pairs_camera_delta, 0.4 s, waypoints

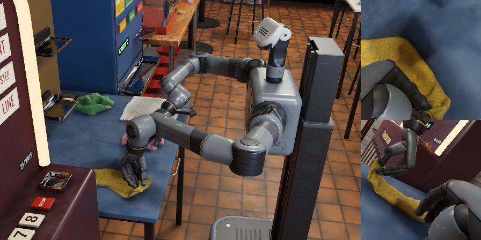R -114 85 1641, -32 93 16, -60 -7 -79, 48, tips 17 14 123, 26 79 125, 6 79 124, -16 80 121. L -134 208 1464, 29 93 21, 72 -7 -69, 0, tips 15 -36 124, 24 -49 124, 6 -49 125, -13 -47 121. Base. Camera 1705, 3 -88 -48

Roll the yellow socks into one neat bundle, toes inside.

R: position x=+0 y=-1 z=+0 rotation rx=+0.7 ry=+0.1 rz=-0.2 grip=+1 thumb thumb_x=+0 thumb_y=+0 thumb_z=+0 index index_x=+0 index_y=+0 index_z=+1 middle middle_x=+0 middle_y=+0 middle_z=+0 ring ring_x=+0 ring_y=+0 ring_z=+0 | L: position x=-11 y=-5 z=+9 rotation rx=-6.9 ry=+3.8 rz=-7.5 thumb thumb_x=+6 thumb_y=-34 thumb_z=-16 index index_x=-2 index_y=+20 index_z=-10 middle middle_x=+0 middle_y=+12 middle_z=-7 ring ring_x=-1 ring_y=+0 ring_z=+0 | base forward=+0 left=+0 turn_left=+0.0
